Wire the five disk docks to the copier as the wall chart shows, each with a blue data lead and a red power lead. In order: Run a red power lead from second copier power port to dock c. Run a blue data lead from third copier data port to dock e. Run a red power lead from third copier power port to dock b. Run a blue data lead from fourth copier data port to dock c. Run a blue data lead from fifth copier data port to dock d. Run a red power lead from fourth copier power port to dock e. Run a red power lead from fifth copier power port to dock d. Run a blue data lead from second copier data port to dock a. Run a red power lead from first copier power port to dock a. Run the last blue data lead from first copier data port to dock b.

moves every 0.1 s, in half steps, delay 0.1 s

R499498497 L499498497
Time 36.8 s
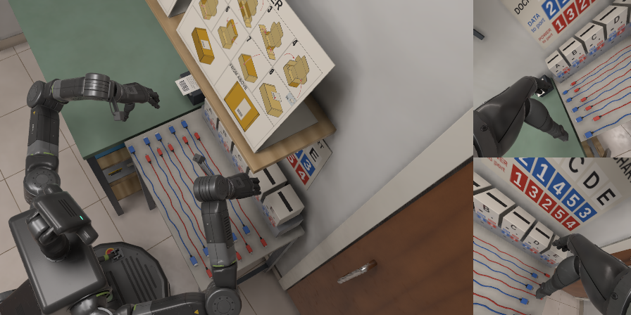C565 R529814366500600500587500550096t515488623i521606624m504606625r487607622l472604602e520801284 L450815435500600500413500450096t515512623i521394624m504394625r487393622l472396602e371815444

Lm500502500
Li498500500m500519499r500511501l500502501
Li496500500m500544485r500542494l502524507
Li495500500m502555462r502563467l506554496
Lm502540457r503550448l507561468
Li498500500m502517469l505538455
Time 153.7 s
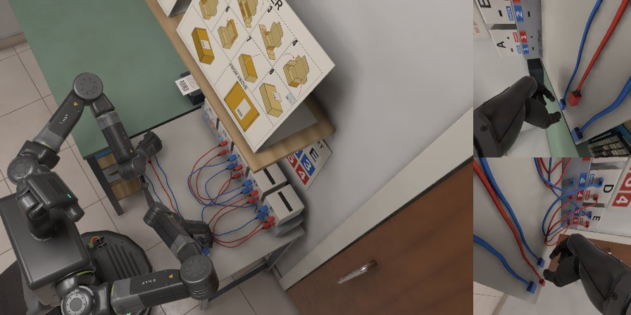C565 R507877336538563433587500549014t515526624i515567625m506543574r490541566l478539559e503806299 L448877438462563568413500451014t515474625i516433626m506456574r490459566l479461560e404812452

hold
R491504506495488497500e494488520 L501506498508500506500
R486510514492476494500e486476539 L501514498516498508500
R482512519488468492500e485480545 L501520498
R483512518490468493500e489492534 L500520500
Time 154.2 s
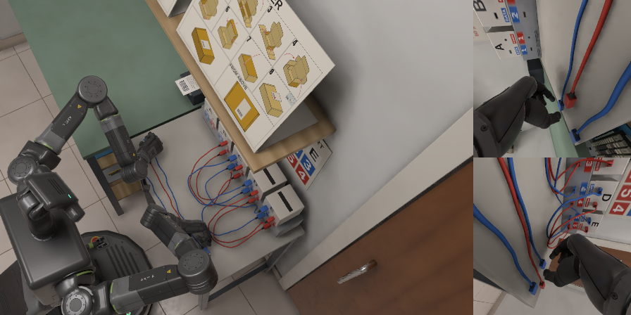C565 R506879339549559435580500560014t515526624i515567625m506543574r490541566l478539559e501803305 L448879439459557572413500450014t515474625i516433626m506456574r490459566l479461560e409814450

R487514508493480496500e496504521 L498516499502500501500
R493518503 L498512496
R500514500 L499502497
R499508497 Li499500500
R496502495
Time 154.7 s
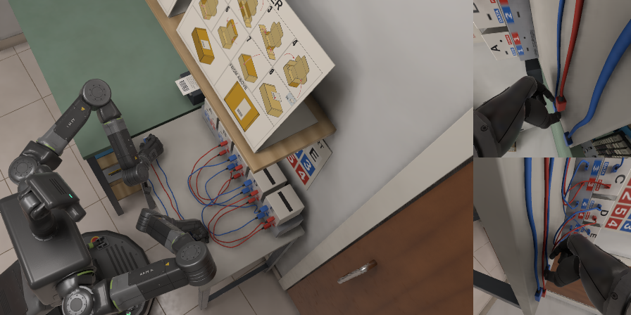C565 R504882340555556438575500567014t514526624i515567625m506543574r490541566l478539559e501805308 L448882439459556572413500450014t515473625i515433626m506456574r490459566l479461560e410816449

R491500492 Li500500499
R487500487
R486498486t502499501
R493494493t503499501 Lt501500499
R504490501
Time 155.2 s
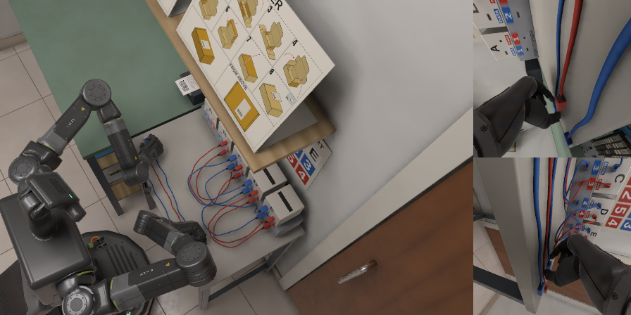C565 R502882338555556438575500567013t514527624i515568625m506543574r490541566l478539559e501805308 L448882439459556572413500450014t514474624i515433625m506456574r490459566l479461560e410816449

R516490494
R521496483 Lt501496500i500502500
R518504481t499500500 Lt501492499i501506499m500500498r500500498l500500498
R511508488 Lt502487497i502511497m500500497r500500497l501500497
R503506495500498500500 Lm500500497
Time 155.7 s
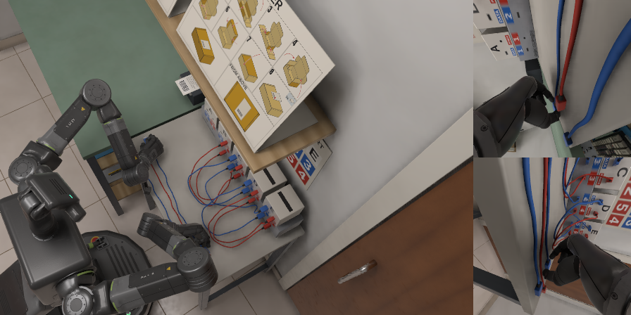C565 R506882336555556438575500567014t515526625i515568625m506543574r490541566l478539559e502804304 L448882438459556572413500450006t515467623i516437624m506456572r490459564l479461558e410816449

R501502498 Lt500498500i500502500m500500497r500500497l501499497
Lt500505501i499495501m500500497r500500497
Lr500499498l500499498
Rt501500499 Lm500500501r500500501l500500501
Rt501506499i500496500 Lt500497500i500503500
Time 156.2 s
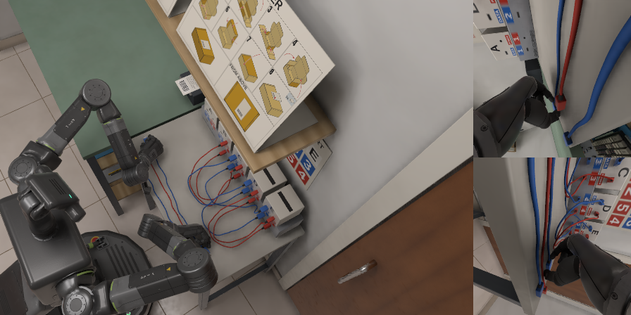C565 R506882336556556438574500567014t514526624i515567625m506543574r490541566l478539559e502804303 L448882439459556572413500450011t515470624i515433625m506456570r491459562l479460556e410816449

Rt501506500 Lt501493499i501507499m500500499r499500500l500501500
Rt501504500i501496500 Lt501492499i501508499m500500497r499499497l500500498
Rt501503500i501495500 Lt501493498i501508498
Rt501504500i501494500 L498500499t501493498i501508498m500500497r500499497l501499498
Ri501494500 Lt501492497i501509497m500500497r500499497l500499498
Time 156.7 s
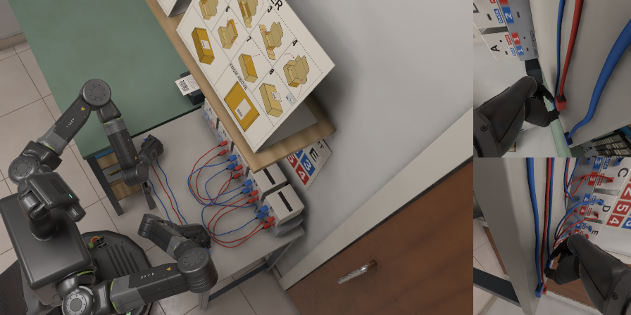C565 R506882336556556439574500567007t515532624i515564626m506543574r490541566l478539559e502804304 L448882439459556572413500450004t515466623i515437625m507456567r490459559l479460554e410816449

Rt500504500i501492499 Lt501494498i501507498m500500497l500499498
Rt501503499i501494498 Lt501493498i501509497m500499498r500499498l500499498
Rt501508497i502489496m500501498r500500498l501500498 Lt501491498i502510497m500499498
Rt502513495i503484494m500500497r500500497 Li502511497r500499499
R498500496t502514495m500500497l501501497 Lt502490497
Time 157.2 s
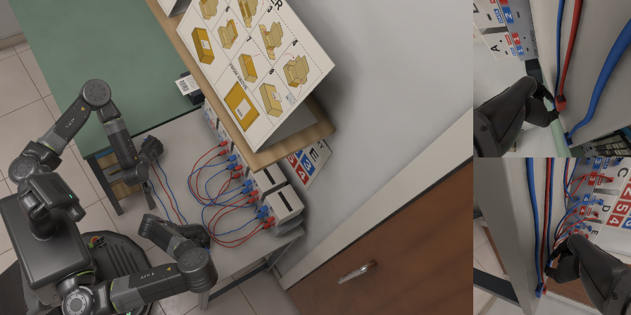C565 R507882336556556439574500567004t515534624i515562625m506544573r490541564l479539558e502804304 L448882439459556572413500450004t515466623i515437624m507455563r490457556l478458551e410816449

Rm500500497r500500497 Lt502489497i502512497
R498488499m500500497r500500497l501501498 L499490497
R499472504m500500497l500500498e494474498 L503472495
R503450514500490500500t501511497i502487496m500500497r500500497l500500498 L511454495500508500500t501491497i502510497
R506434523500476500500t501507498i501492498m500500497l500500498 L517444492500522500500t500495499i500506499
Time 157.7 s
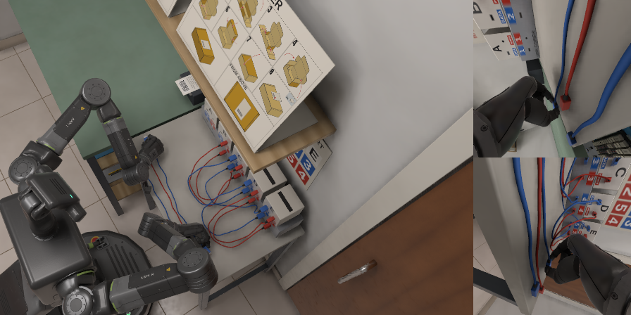C565 R507877337557556439573500569004t515534624i516562625m506544568r490541560l479540554e501800303 L450878438460556573412500452004t515466624i516438625m507455563r490457556l478458551e409814449

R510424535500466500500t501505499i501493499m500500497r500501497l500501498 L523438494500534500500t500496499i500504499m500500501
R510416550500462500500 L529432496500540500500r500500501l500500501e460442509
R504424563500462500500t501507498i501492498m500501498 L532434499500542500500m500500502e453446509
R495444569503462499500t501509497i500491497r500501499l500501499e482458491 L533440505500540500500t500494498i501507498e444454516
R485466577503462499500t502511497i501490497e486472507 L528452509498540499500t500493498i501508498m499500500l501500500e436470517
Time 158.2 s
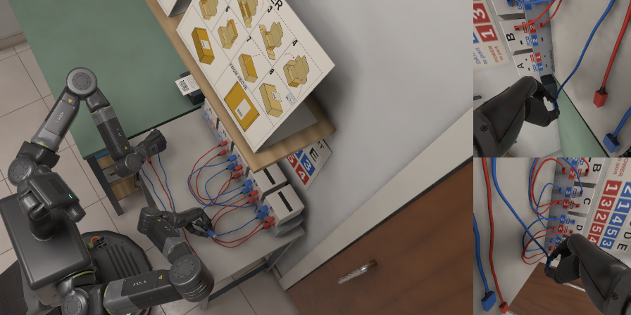C565 R509860351572556459549500587005t515533624i516561626m506545564r490542558l478541552e497786295 L458863438484556582402499481005t515466624i515437625m507455564r490457557l478458552e399802452

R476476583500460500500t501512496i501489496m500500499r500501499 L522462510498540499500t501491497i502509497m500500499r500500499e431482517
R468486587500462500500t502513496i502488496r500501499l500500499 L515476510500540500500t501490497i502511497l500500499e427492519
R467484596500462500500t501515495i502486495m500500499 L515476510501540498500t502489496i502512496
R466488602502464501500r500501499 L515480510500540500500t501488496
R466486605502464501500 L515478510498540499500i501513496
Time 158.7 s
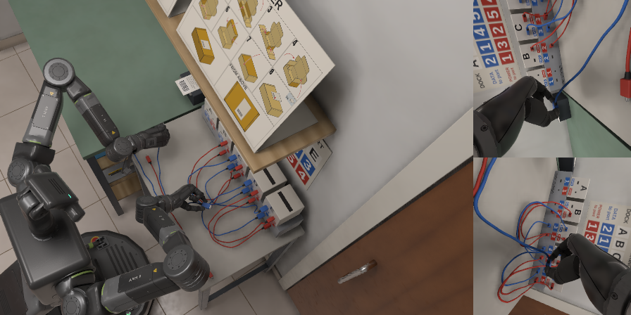C565 R502856375581556484519501598004t515533624i515561626m506545563r490543556l478542551e494784303 L464856441512556582401500515004t515466623i516438625m507455563r490457556l478458551e381799456

R465486604502464501500t502514496e500526536 L516480513498540499500e418526515
R465484604500462500500e501528534 L516480516498540499500e421530510
R466486605502462501500e496522538 L518480517500540500500e430526504
R468484606503464499500e488512540 L519480515501540498500e437520504
R469486597503464499500e488510536 L517484514500540500500e446524502
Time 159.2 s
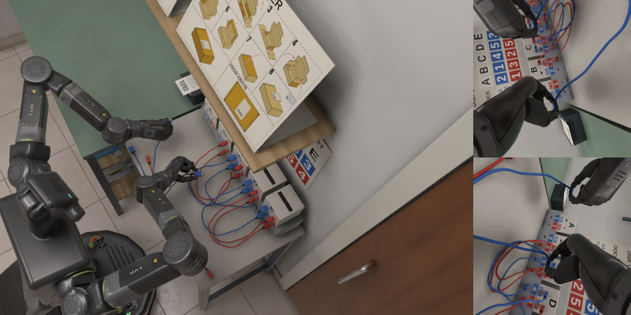C565 R494853402582556509488501599005t515533624i515561625m507545563r490543556l478542551e493788313 L469852445539556573412499547004t515466623i515438625m507455563r490457556l478458551e364804458

R475488582502462501500e494512523 L516486513498540499500
R487504573502464501500e499522519 L517486514498540499500
R507528572502470501500e504540527 L520488513500540500500e478500497
R521546562500476500500e507552526 L526492515500536500500e494496498
R526548541500482500500e511548517 L534496518499528497500e516494501
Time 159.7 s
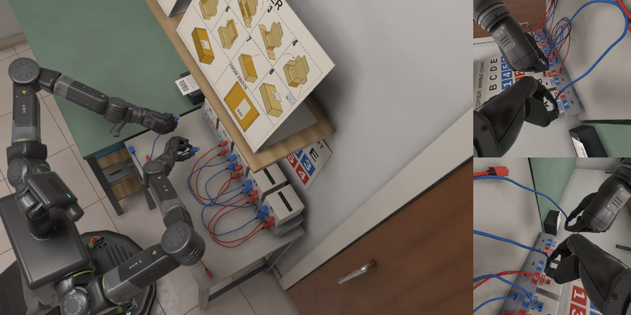C565 R492857423577556531462501593005t515533624i515561625m507545563r490543556l478542551e492794320 L475850448560557557432500573004t515466623i515438625m507455563r490457556l478458551e357806458

R527542520502486501500e511540505 L539498517501520498500e529484500
R527538511502488501500 L541500515500518500500t501492498i501508497m500499499e536480500
R528538509502490501500t501509498i501492498m500500499 L542500516500518500500t501496500i501505499e538488501
R538538518500490500500t501507498i501495498m500500501 L549504520501518498500t501496499m500500501r500500501e542522509
R553542528500490500500r500499501l501500501 L555510525501518498500l501501501e548556510
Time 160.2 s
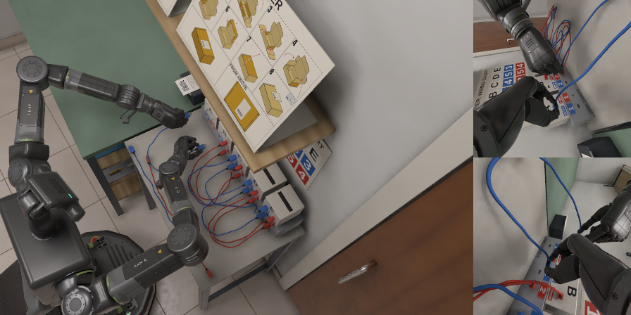C565 R499867428573556538453500588005t515533624i515561626m507545563r490543556l478542551e495803320 L486850453569556546444500583006t515467624i516437625m507455563r490457556l478458551e365804459

R557534530501492498500 L554512524500516500500t501494498m500501502
R548526525i501492498 L544508520t501493498i501507498
R531508515t501506498i501493498 L529498510m499500500r500500499l500499500
R511500505502500501500m500500501 L511496502501500498500t501495499i501505499
Rr500500501l500500501 Lr499500500
